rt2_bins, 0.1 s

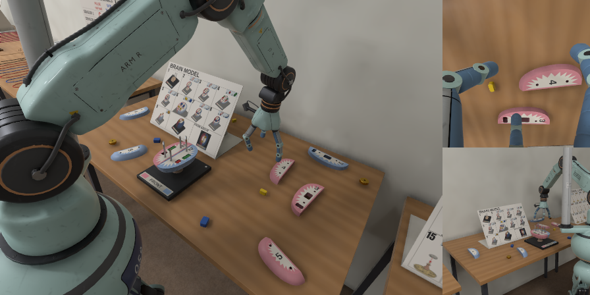R 467 330 121, -6 5 -100, 99 12 -5, 111, tips 0 -34 147, 68 39 146, -68 39 147. Base. Camera 219 -323 598, 14 80 -58, 99 -14 4

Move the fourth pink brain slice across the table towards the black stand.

0 139 129 123 127 130 99 56 128 128 128 128 128 128 128 128 128 128 128 128
